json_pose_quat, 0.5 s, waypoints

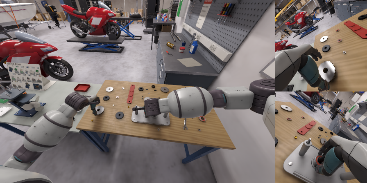R 567 -13 54, 0 -1 -100, 100 0 0, 40, tips 22 25 153, 34 85 154, 10 85 154. L 560 401 52, 1 0 -100, -96 -29 -1, 98, tips 21 1 153, 34 -117 154, 9 -117 154. Base. Camera 157 10 670, 71 9 -70, 12 -99 0
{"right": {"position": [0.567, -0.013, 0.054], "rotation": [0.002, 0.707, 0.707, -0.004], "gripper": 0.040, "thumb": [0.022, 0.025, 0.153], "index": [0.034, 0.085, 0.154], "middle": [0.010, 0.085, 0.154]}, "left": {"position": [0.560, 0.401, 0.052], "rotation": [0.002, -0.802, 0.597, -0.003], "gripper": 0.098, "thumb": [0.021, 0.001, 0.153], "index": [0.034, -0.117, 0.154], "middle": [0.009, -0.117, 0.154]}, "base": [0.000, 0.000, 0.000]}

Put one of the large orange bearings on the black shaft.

{"right": {"position": [0.568, -0.012, 0.039], "rotation": [0.002, 0.707, 0.707, -0.002], "gripper": 0.025, "thumb": [0.023, 0.033, 0.152], "index": [0.033, 0.082, 0.154], "middle": [0.009, 0.080, 0.153]}, "left": {"thumb": [0.022, 0.002, 0.153], "middle": [0.010, -0.118, 0.154]}}
